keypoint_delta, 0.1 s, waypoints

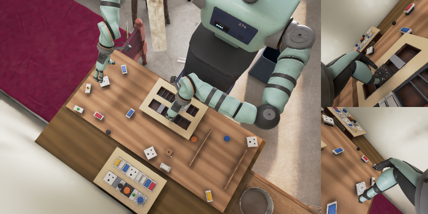R -231 934 392, 0 100 0, -55 0 -83, 81, tips 13 -10 103, 18 89 104, 3 90 105. L 50 1008 223, 0 100 0, 54 0 84, 14, tips 13 -20 105, 13 -57 106, 5 -37 62. Base. Camera 1107, 0 97 24, 100 0 0

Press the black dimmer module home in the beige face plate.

R501500500499499500499499500t500500500i500500500 L501500499496500497501500505t500498500i500501500m500500501 B500500500
